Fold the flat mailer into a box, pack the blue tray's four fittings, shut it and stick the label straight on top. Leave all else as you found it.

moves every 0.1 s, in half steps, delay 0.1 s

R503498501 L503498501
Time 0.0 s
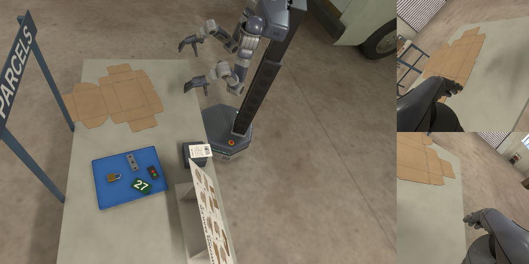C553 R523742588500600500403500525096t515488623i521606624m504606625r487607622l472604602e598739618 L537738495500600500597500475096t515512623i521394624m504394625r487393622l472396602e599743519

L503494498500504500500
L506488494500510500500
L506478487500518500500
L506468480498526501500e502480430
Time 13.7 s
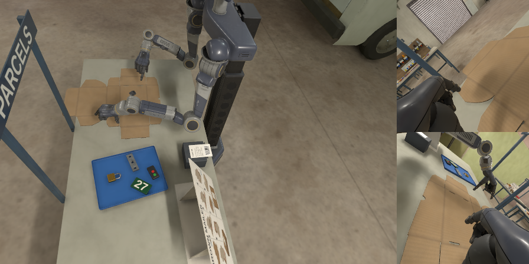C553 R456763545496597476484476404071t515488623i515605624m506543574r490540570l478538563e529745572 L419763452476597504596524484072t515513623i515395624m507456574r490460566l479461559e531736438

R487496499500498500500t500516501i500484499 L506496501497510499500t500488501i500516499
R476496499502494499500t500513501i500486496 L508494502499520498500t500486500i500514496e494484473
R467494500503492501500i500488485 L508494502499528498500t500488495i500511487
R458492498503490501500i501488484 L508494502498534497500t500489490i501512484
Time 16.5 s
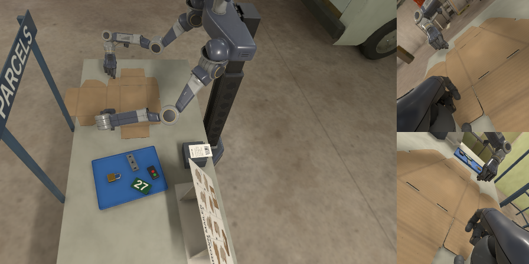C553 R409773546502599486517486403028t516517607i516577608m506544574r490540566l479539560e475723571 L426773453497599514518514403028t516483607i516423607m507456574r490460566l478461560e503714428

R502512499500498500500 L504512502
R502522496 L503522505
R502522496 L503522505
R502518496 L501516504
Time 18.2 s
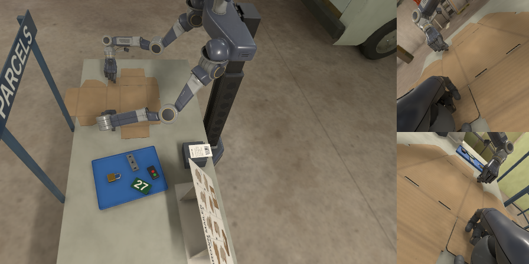C553 R410779542502599487518486403029t516517607i516577608m506544574r490540566l479539560e475723570 L426779456497599513518513403028t516483607i516423607m507456574r490460566l478461560e502715431

R505492497 L502490506
R504482495t500501500 L502480506e501492490
R504472495 L501472509t499499498
R505466492 L502468511
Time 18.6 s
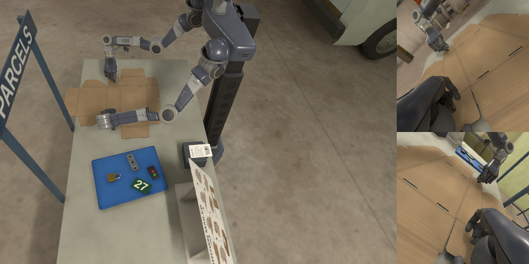C553 R410777542502599486518486403030t516515607i516577608m506544574r490540566l479539560e475724570 L425777457498599513518513403030t516484608i516423607m507456574r490460566l478461560e502715430

R506464487t500502499 L500464514t499498498
R507464481t500503499 L499462520
R507466478 L499464524
R509470473t499504498 L499468527
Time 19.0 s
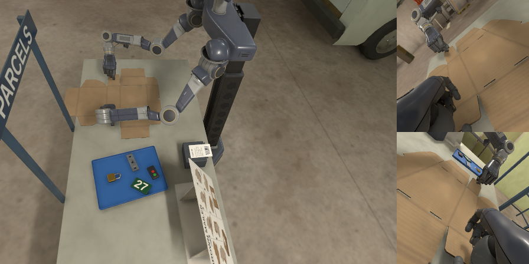C553 R410769539502599486518486403030t517515607i516577608m506544574r490540566l479539560e476724569 L425769459497599513518513403029t516484607i516423607m507456574r490460566l478461560e503714428

R509476473 L497474528
R508484476 L497482525
R505504492 L501500509t500498499
R500522512 L505518490
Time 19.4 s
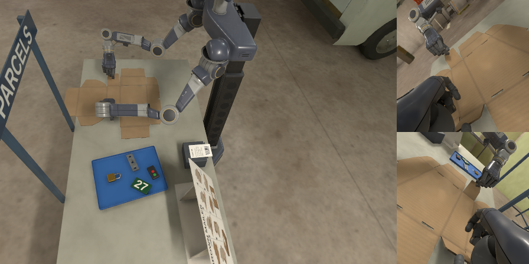C553 R411764535502599487518486403027t516518606i516577608m506544575r490540566l479539560e476724566 L424764463497599513518513403028t515483606i516423607m507456574r490460566l478461560e503713428

R500534522 L506532480
R500538522 L506536480503500501500
R498536523489500498500 L507534478511500502500t501500499
R497532525481500496500t499500500 L508532476518500502500t500500499
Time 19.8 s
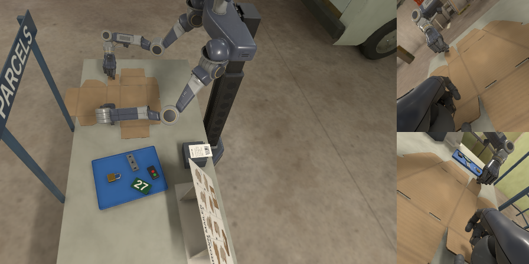C553 R410770541502599486518486403027t516518606i516577608m506544575r490540566l479539560e476724569 L425770458497599514518515403028t516482606i516423607m507456574r490460566l478461560e503714428

R499532520483500496500 L507532481517500504500
R502530511489500498500 L505528492511500502500t500501500
R506520494t501499501 L503520508506500501500
R506508480498500501500 L500508522
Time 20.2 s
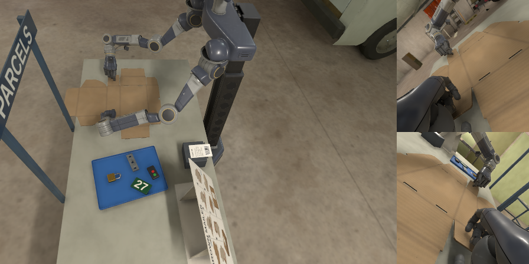C553 R410777543505597475517474405027t515518606i516577608m506544575r490540566l479539560e473722573 L426777456496597525518526405027t516482606i516423607m507456574r490460566l478461560e502715431

R508500471 L498500530t500501500
R508494471t500499500 L495494529
R507482478503500501500 L498482523497500499500
R507468488508500502500 L500468514492500498500t500501500e506492487
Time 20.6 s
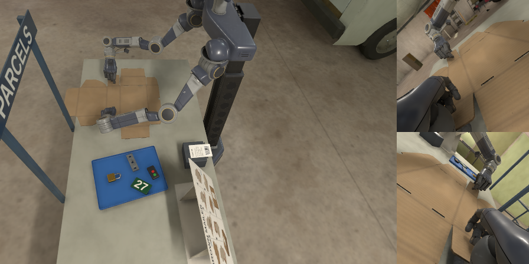C553 R411777537505597475518474405028t516517607i516577608m506544575r490540566l479539560e474723570 L425777461495597525518526405028t516482606i516423607m507456574r490460566l478461560e501716433

R507458486508500502500 L501458516490500499500
R506456477508500502500 L499456524492500498500
R509462466508500502500 L497462535492500498500
R511466457508500502500 L493466545492500498500
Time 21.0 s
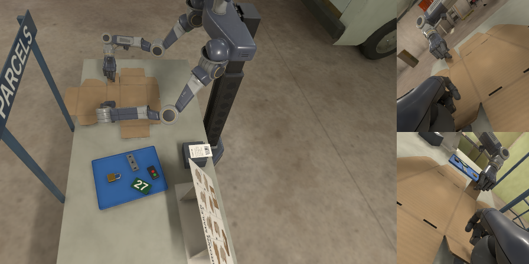C553 R411768533503598481518481403029t516516607i516577608m506544575r490540566l479539560e476725567 L424768466497598519518519403029t516483607i516423607m507456574r490460566l478461560e503715430

R512474452507500500500 L490474551492500498500
R511484447506500501500i501496500 L492482553i500504500
R512496449501500502500i502488500 L493494552i501512500
R513506454496500501500i501488500 L494506549504500502500
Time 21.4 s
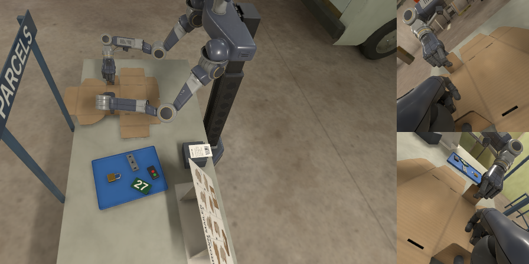C553 R413764522502599486518486403028t516516607i517575608m506544575r490540566l479539560e478725562 L422764476498599514518514403028t516483607i516425607m507456574r490460566l478461560e500714432

R510516460492500498500i501488500 L494518542507500503500i502512500e489504519
R508526468492500498500t500505499i500500498m500500499r500500499l500500499 L496528534508500502500t500497499i500499499
R506534480492500498500m500500498r500500498l500500498 L499534520508500502500t500495499i500498499m500500499r500500498l501500498
R503538491492500498500t501509499i500500499m500500497 L500536512508500502500t501493499i500500499m500500498
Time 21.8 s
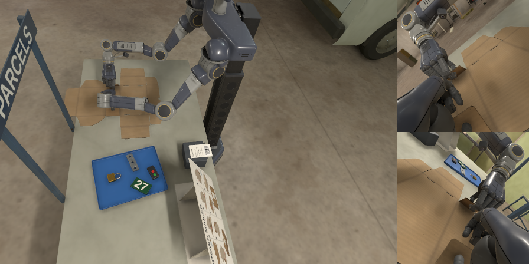C553 R415768514504598481518481403021t516518606i518564607m506544574r490540566l479539559e479726559 L420769485497598519518519403021t516482606i518435607m507456574r490460566l478461560e498716436

R503534501492500498500i500497500r500500498 L502532503508500502500t501494500m500500497r500500498
R502528503493500500500i500496500m500500498l500501499 L503528498t500495500i500504500r500499498l500500498
R502522506t501504499i501496499r500501498l500501499 L504524495503500501500t500495499i500504499m500500498r500499498
R502518506t501504499i501495499m500500498l500501498 L502518496t501495499i501504499
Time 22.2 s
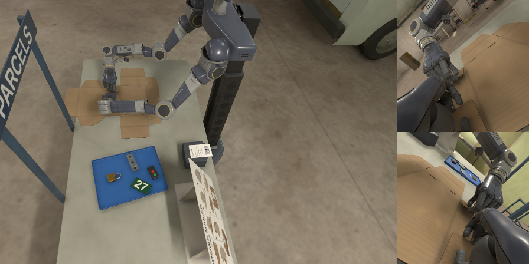C553 R415776513505597476518476405012t517526605i518563606m506544571r490540564l479539557e479726560 L420775485496597523517524404013t517474605i518436607m507456571r490460563l479461557e498718439

R501514504t500504499i501495498r500501498 L502516496t501495500i501507498m500500499r500500499
R501512502t500505500i500494499 L502512499t501496500i501506499m500500499r500500499l500499499
R503512501t500505500i500495499m500500499 L503510501t501495500i501505499m500500499
R503508498t501505500i501495499r500500499 L502508503500500500500t501495500i501505499m500500499r500500499
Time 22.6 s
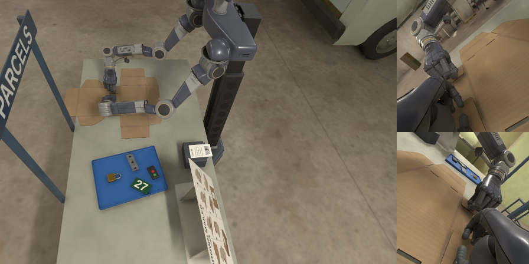C553 R415777515504597476518476405003t518532603i519557605m506544569r490541562l478540556e479725560 L420777484496597523518524405004t517469603i519443606m507456570r490459562l478460556e498718440

R503502498t501506500i501496499m500500499l501500499 L502502503t501494500i500504499m500500499r500499499l501500499
R503494498t500494504i498510503m500500502r500500502l500500502 L503494501t501495500i500503499m500500499r500499499
R503476498502500499500t499484504i497520503 L504476502500500500500t500501502i499496501m500500501r499500500l501500500
R504456499503500501500t498476503i497520503 L504454502497500499500t498512503i498484503m500500502r500501503l500501502
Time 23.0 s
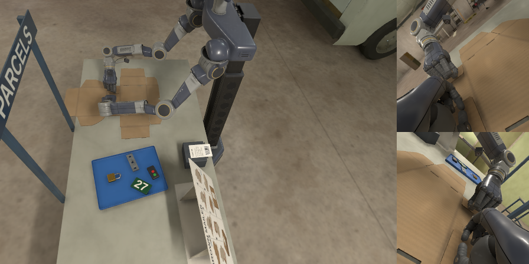C553 R415777514505597476518476405002t518534605i519558606m506543569r490541562l479540556e479726560 L420777484496597523518524404000t518463603i519447604m507456568r490459561l479460555e498718440

R503440505506500501500t497481501i498514500m500500502r500500502l500500502 L505438497493500500500t498519503i497480503m499499504r500501505l500501504e499482477
R502432513508500502500t498490499i499507500m500500504r500500502 L505432490492500498500t497515503i497481502l500501504e499476472
R498428523508500502500t499499499 L507430478492500498500t499511502m500500504r500500502l500500502e498474471
R498434534508500502500t500503499i500501500r500499501l501499501 L511434469492500498500t499504500r500500501l500500501
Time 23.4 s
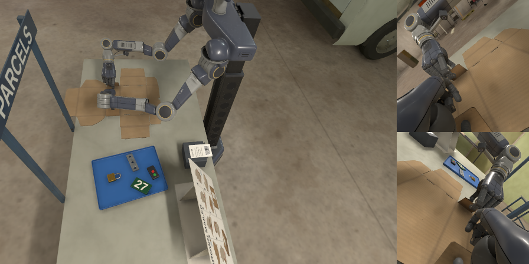C553 R415764516503598481518481403032t515513608i516577607m506543573r490541565l478540559e479726560 L421764482496598518518519403024t516480607i516426608m506456572r490460566l479461559e499716435

R509456539506500501500t501503499r500499501 L525456469494500499500t501502499
R528480544 L542480473
R550490556502500499500 L565488468499500498500
R562488570e541534516 L583486458
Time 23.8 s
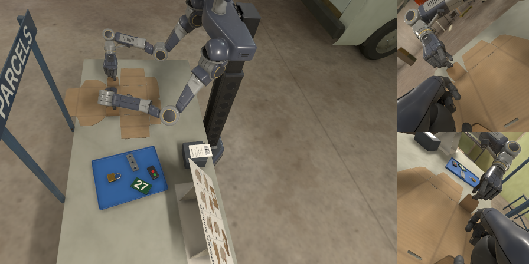C553 R418756525503599485518484403029t516516607i516577607m506543574r490540566l479539559e481727562 L427756475497599515518515403028t516483607i516423608m506456574r490460566l478461560e504715428

R571490576e546534516 L595490455497500499500
R575494575502498499500e550534525 L598494460
R580506568503498501500e558536548 L600506471e589532490
R586516559502500499500e571536566 L602518481e591534505
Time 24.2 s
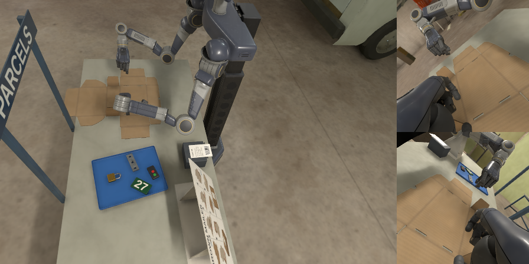C553 R433754541502599486518486403029t516517607i516577607m506543574r490540566l479539559e491735566 L447754466496599514519514403028t516483607i516423608m506456574r490460566l478461560e522722422

R592526550e584532560 L603524490
R594530542e589526545 L603530497
R585532535e582518528 L593532499
R573530531e574512514 L580532498
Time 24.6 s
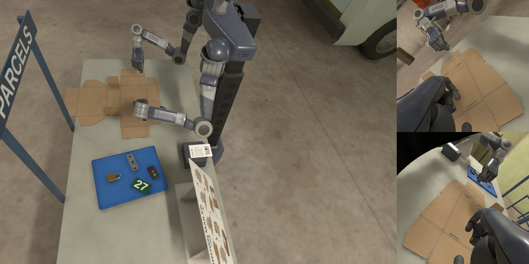C553 R453760551502599486518486403029t516517607i516577607m506543574r490540566l479539559e510743578 L469760464496599514519514403028t516483607i516423608m506456574r490460566l478461560e543731427

R556536523e560506501 L561538499
R539546515 L542548502
R521546510 L524548501
R508538505 L510538501
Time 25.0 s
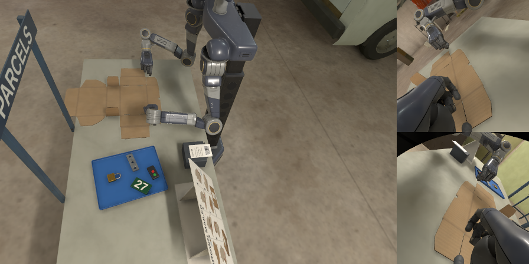C553 R464769555503599486518486403029t516517607i516577607m506543574r490540566l479539559e524744578 L481769464497599514518514403028t516483607i516423608m506456574r490460566l478461560e557736437

R501524502 L503524501
R501510502
hold
hold
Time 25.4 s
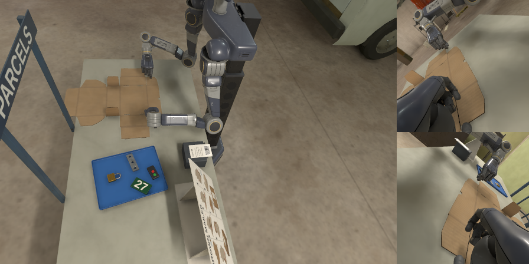C553 R464773556503599486518486403029t516517607i516577607m506543574r490540566l479539559e526745577 L481773464497599514518514403028t516483607i516423608m506456574r490460566l478461560e558737440

R503500501 L503500501
R502512499 L501512502
R501522497 L501522504
R502522496 L501522504
R502518496 L501518504
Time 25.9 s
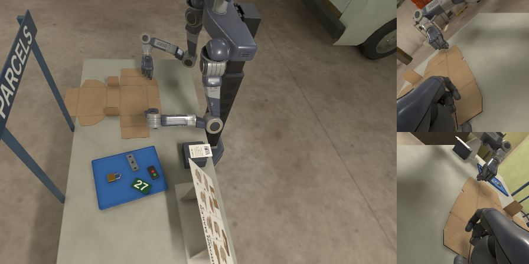C553 R464776555503599486518486403029t516517607i516577607m506543574r490540566l479539559e527745576 L481776464497599514518514403028t516483607i516423608m506456574r490460566l478461560e558737441

R502512496 L502512503
R502508496 L503508505
R504504495 L500504507
R505500492 L498500511
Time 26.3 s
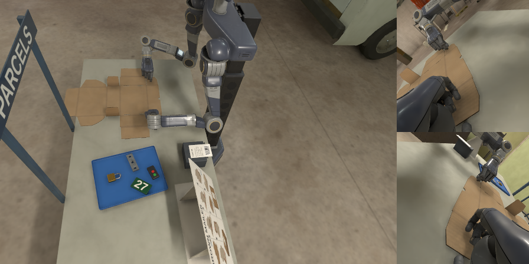C553 R464779554503599486518486403029t516517607i516577607m506543574r490540566l479539559e527745576 L481779465497599514518514403028t516483607i516423608m506456574r490460566l478461560e558738442

R502500489 L499500513
R502500489 L499500513
R503500493 L499500510
R502500496t500501500 L502498506t499501500
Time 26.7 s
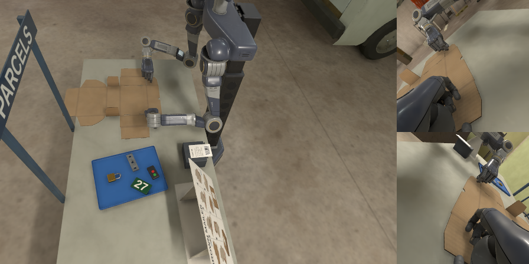C553 R465779552503599487518486403029t516516607i516577607m506543574r490540566l479539559e528745575 L481779467497599513518514403029t516483607i516423608m506456574r490460566l478461560e558738443

R502492496 L502492506
R504482495 L502482506
R504474495 L502472506
R505470492t499502499 L501468509t500498499
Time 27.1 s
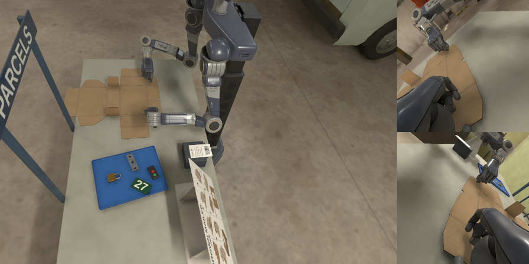C553 R465776552503599487518486402030t517516608i516577607m506543574r490540566l479539559e528745576 L481776467497599513518514403031t516485607i516423608m506456574r490460566l478461560e558738443

R504466488 L500466514
R506464484t499502498 L499464520t500497499
R506466480t499503498 L497466525
R507468474 L497468528
